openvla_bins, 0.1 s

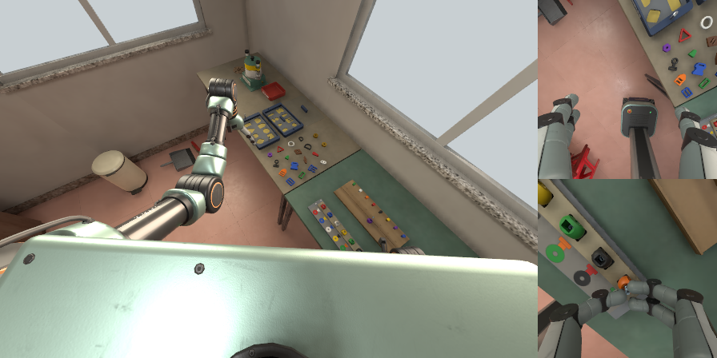R 416 350 745, 0 47 88, 99 9 -5, 0, tips 0 -9 129, 12 8 130, -12 8 130. L -137 -156 751, 0 47 88, 100 5 -2, 126, tips 0 75 145, 12 -74 147, -12 -74 147. Base. Camera 853, 0 -47 -88

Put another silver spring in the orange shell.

128 128 128 128 128 128 11 128 127 128 128 129 128 128 129 128 128 128 128 128 128 128 255 128 128 128 128 128 128 128 128 128 128 128 128
